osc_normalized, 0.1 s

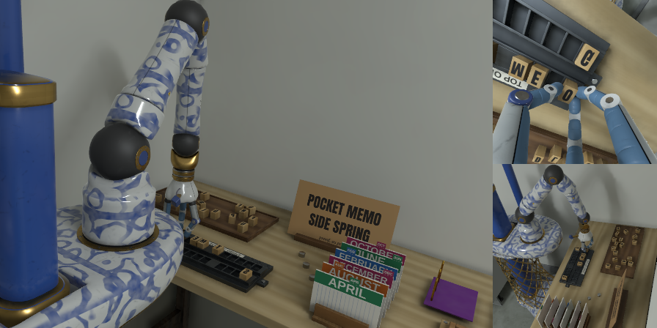R 375 88 41, -5 -2 -100, 3 100 -2, 15, tips 0 -27 147, 9 4 148, -8 5 147. Base. Camera -536 -602 611, 84 46 -30, 51 -86 10

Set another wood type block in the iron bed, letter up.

[0.002, -0.007, -0.006, 0.017, -0.019, -0.003, 0.99, 0.000, 0.000, 0.000, 0.000, 0.000, 0.000, 0.000, 0.000, 0.000, 0.000, 0.000, 0.000]
